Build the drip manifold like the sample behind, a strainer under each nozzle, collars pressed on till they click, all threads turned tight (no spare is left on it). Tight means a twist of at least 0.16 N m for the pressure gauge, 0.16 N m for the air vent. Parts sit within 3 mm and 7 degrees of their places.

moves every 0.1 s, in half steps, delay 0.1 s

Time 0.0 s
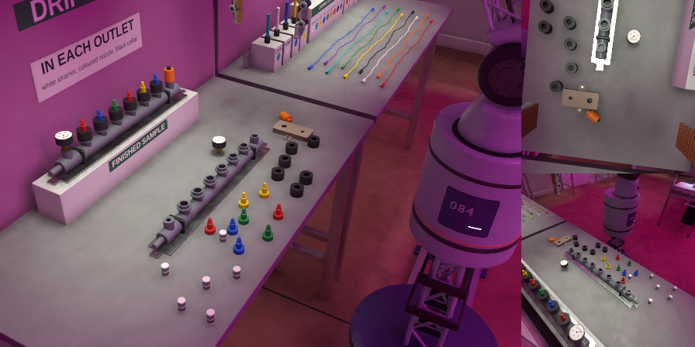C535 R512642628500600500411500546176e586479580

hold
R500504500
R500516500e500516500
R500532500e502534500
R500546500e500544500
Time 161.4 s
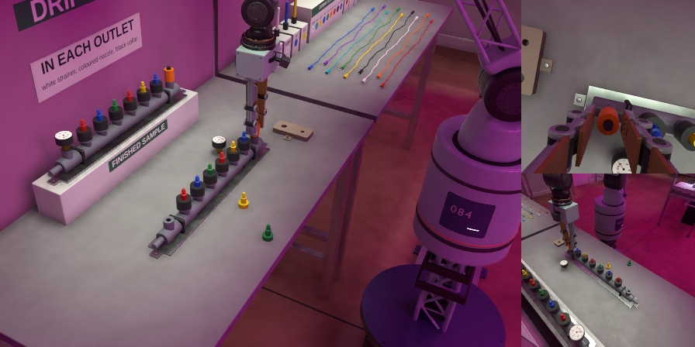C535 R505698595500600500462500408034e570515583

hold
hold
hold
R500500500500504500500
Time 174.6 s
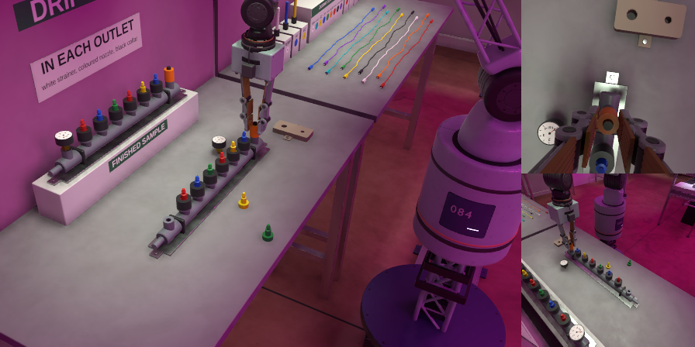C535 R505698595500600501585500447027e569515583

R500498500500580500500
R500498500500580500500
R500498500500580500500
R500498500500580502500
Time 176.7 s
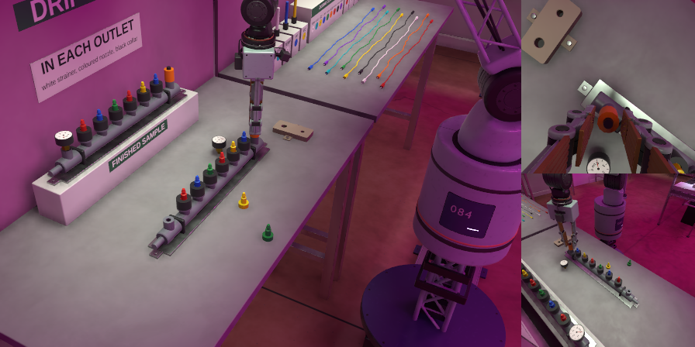C535 R505697595500600500511500401038e570514583

R500502500500422500500
R502500500500422500500
R500498500500422500500
R500500500500420500500
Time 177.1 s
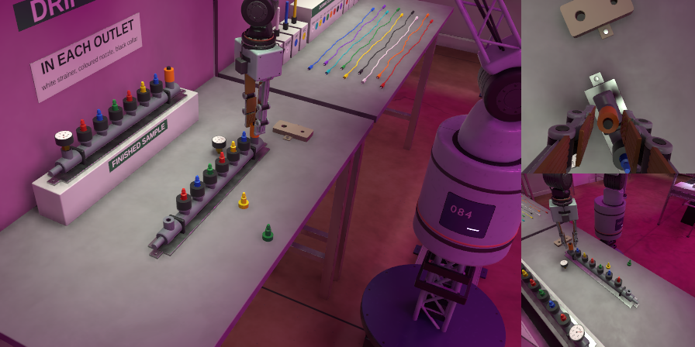C535 R505697595500600500565500424038e570514583

R500500500500420500500
R500500500500422500500
R500500500500422500500
R500500500500422500500
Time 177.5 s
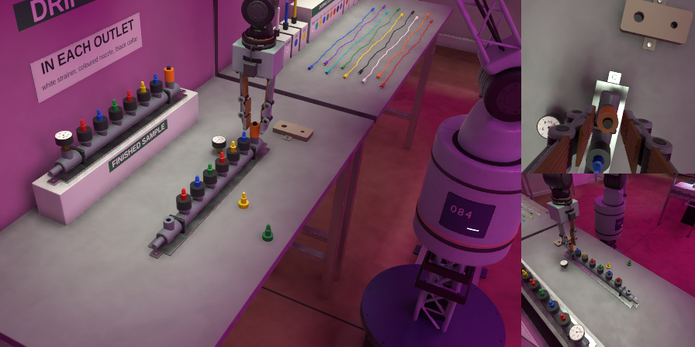C535 R505697595500600500595500468038e570514583

R500500500500422500500
R500500500500422500500
R500500500500422498500
R500500500502422500500
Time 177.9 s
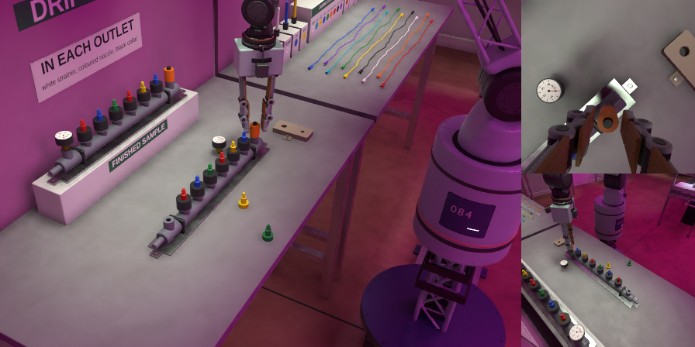C535 R505697595500600500594500535038e570514583

R500500500500420500500
R500500500500420500500
R498500502500422500500
R500500500500422500500
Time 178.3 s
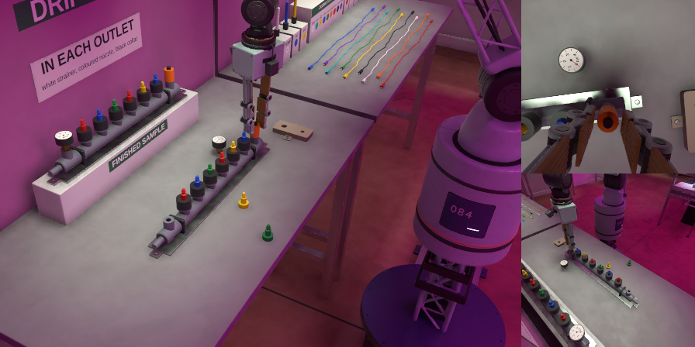C535 R505697595500600500556500583038e570514583

R502500500500422500500
R500500500500422500500
R500500500500422500500
R500500500500422500500
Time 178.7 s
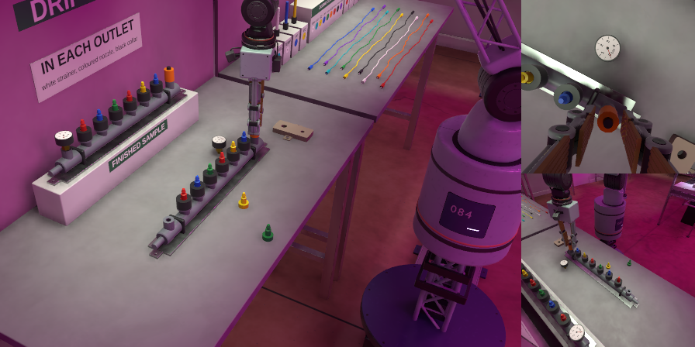C535 R505697595500600500506500600038e570514583

R500500500500422500500
R500500500500426500500
R500500500502454500500
hold
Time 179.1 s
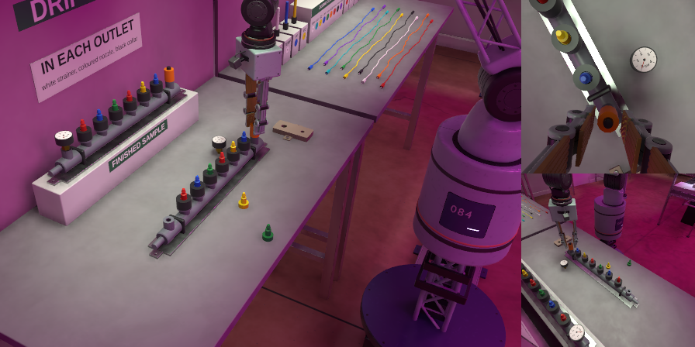C535 R505697595500600500445500584038e570514583

R500500500500500500500
R500500500500502500480
R500500500
R500500500500500500500
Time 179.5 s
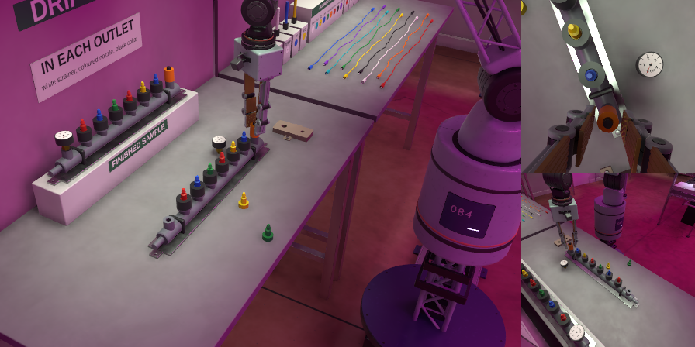C535 R505697595500600500444500583038e570514583

hold
hold
hold
R500500500500506500500
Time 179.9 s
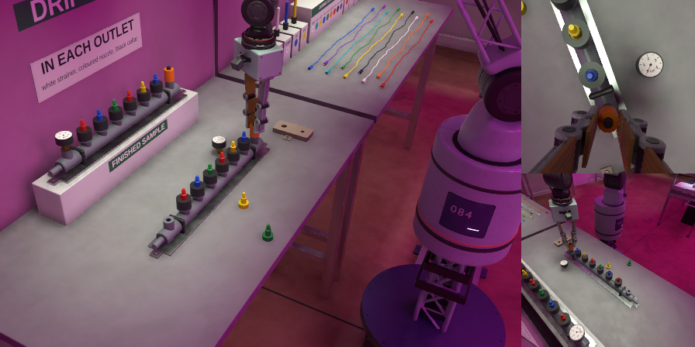C535 R505697595500600500444500583027e570514583

R500500500500534500500
R500500500500564500500
R500500500500576500500
R500500500500578500500
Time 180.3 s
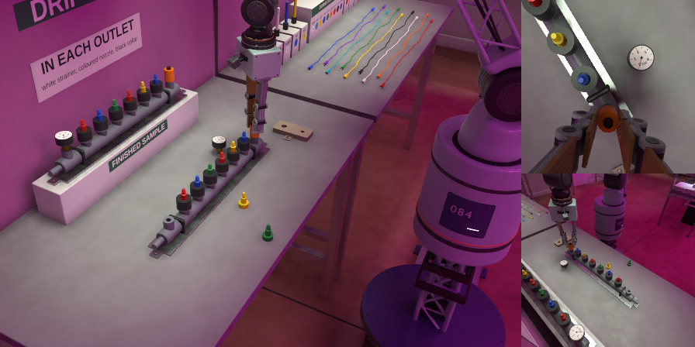C535 R505697595500600500474500597027e570514583

R500500500500578500500
R500500500500578500500
R500500500500580500500
R500500500500578500500
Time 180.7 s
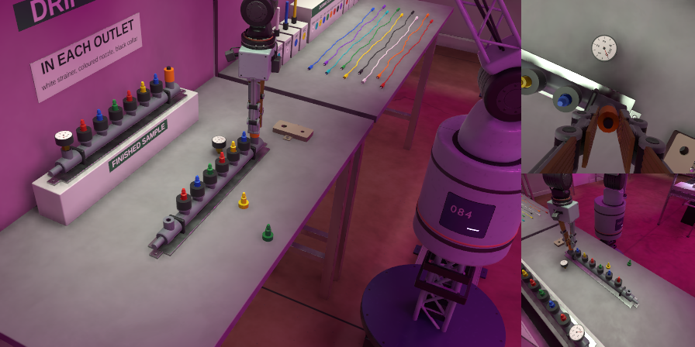C535 R505697595500600500534500594027e570515583

R500500500500578502500
R500500500500578502500
R500500500500578500500
R500500502500580500500
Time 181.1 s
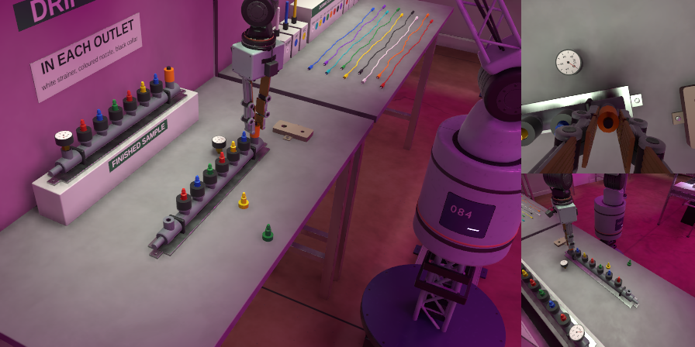C535 R505697594500600501581500558027e570515583

R500500502500580500500
R500500502500578500500
R500500500500578500500
R500500500500578500500
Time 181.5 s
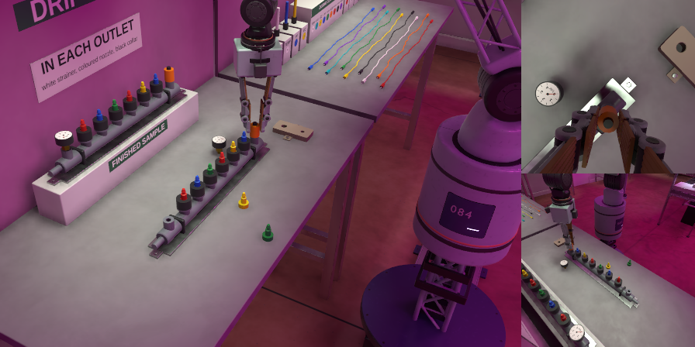C535 R505697594500600500600500501027e570515583

R500500502500578500500
R502500502500578502500
R502500502500580500500
R502500500500580500500
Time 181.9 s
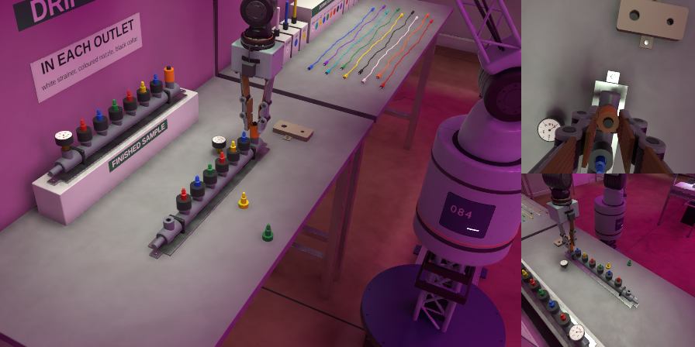C535 R505697595500600500583500444027e570515583

R502500500502580500500
R502500500500582500500
R500500500500582500500
R498500500500582500500
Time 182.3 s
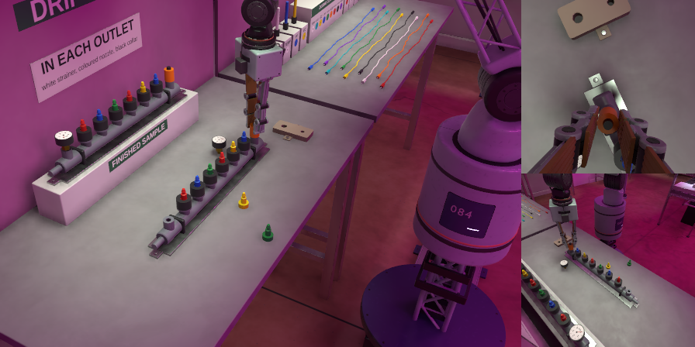C535 R505697595500600500537500407028e570515583

R500500500500558500500
R502500500500526500500
hold
hold
